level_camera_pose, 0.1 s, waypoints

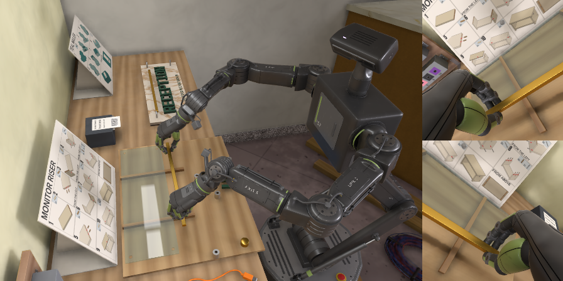R -149 894 996, -4 100 -1, -97 -5 -22, 7, tips 15 36 124, 24 58 125, 6 58 125, -10 42 56, -22 42 51. L -79 894 694, -5 100 -1, 97 5 22, 7, tips 15 -35 124, 24 -57 126, 7 -58 125, -10 -42 56, -22 -41 51. Base. Camera 984, 1 65 76, 100 -1 0
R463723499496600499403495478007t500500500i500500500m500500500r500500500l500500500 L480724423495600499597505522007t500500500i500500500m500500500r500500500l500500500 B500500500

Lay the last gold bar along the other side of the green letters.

R463722499496600499402496478000t502521492i498489496m500492496 L480722423495600499597505523000t502482493i498510496m499508496r499500499l501500500
